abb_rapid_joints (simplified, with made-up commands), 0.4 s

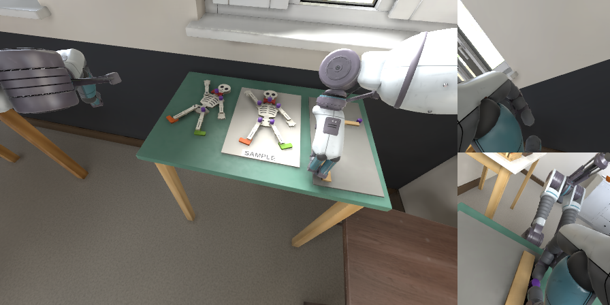R joints 133 54 -113 111 122 -87 -115, 553 -243 4, 0 -1 -100, -96 27 0, 2, tips 24 41 133, 27 72 135, 9 53 89. L joints 146 73 -118 135 25 -86 99, 688 381 149, 36 22 -91, -79 -45 -42, 8, tips 25 -38 133, 26 -79 136, 9 -54 93. Torso joints 275. Base. Camera 252 1 474, 59 1 -81, 2 -100 0
T_ROB_R: MoveAbsJ [132.6,54.2,-112.6,110.6,121.8,-86.7,-115.0], v10, fine, tool0;
T_ROB_R: g_MoveTo 1.5;
T_ROB_R: Set_thumb [24.1,40.9,132.6];
T_ROB_R: Set_index [27.3,72.4,134.7];
T_ROB_R: Set_middle [8.5,53.2,89.5];
T_ROB_L: MoveAbsJ [146.0,73.3,-118.1,135.3,25.2,-86.2,99.4], v10, fine, tool0;
T_ROB_L: g_MoveTo 8.3;
T_ROB_L: Set_thumb [24.6,-37.8,133.4];
T_ROB_L: Set_index [26.4,-78.9,135.7];
T_ROB_L: Set_middle [8.8,-54.2,92.7];
Set_torso [275.4];
Set_base [0.0,0.0,0.0];

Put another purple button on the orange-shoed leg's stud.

T_ROB_R: MoveAbsJ [132.8,54.3,-112.5,110.7,122.0,-86.9,-114.9], v10, fine, tool0;
T_ROB_R: g_MoveTo 0.4;
T_ROB_R: Set_thumb [24.9,44.1,132.1];
T_ROB_R: Set_index [28.0,69.8,134.0];
T_ROB_R: Set_middle [8.6,53.6,82.7];
T_ROB_L: g_MoveTo 8.7;
T_ROB_L: Set_thumb [24.6,-37.9,133.4];
T_ROB_L: Set_middle [8.8,-54.2,92.8];
Set_base [-0.1,0.0,0.0];
